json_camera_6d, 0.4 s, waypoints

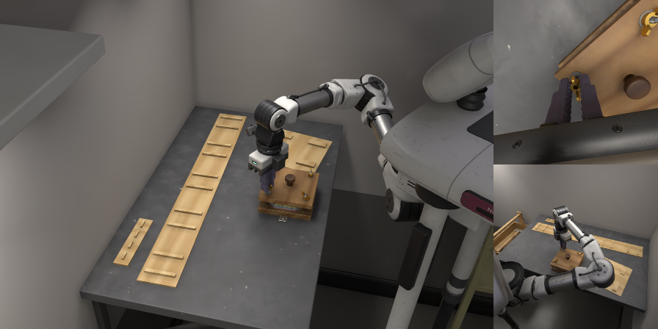R 57 56 1432, -1 80 60, 68 -44 59, 13. Base. Camera 987, 1 -80 -60
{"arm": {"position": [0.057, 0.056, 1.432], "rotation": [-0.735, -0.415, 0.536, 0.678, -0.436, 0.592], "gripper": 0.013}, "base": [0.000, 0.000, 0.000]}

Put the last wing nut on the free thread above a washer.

{"arm": {"position": [0.057, 0.062, 1.436], "rotation": [-0.735, -0.415, 0.536, 0.678, -0.436, 0.592], "gripper": 0.000}, "base": [0.000, 0.000, 0.000]}
